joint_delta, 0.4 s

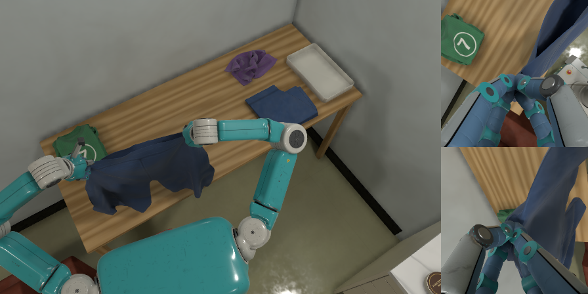R joints 102 65 -46 117 99 -102 -47, 400 -181 1320, 50 11 -86, -53 83 -21, 0, tips 0 -6 124, 1 0 126, 0 6 128, -10 0 126. L joints 95 63 -38 114 -79 99 -16, 405 169 1322, 44 -27 -86, -11 -96 24, 0, tips 0 6 122, 4 0 125, 0 -6 125, -10 0 119. Torso joints 508. Base. Camera -195 -81 2351, 45 -15 -88, -33 -95 0

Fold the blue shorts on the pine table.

R476543528510534501441500t500534468i451500442m500446439r547500444 L533471487521512509592500t500469472i456500447m500543446r535500465 B500500500
